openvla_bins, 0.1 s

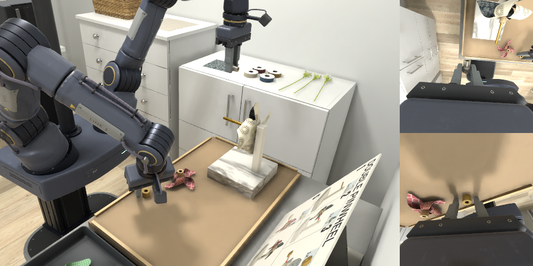R -142 153 837, -21 58 79, -90 20 -39, 36. L 93 -194 927, -3 86 51, -61 39 -69, 19. Base. Camera 600, 3 -86 -51

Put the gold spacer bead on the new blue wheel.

129 129 128 128 128 128 1 128 128 128 128 128 128 0 128 128 128
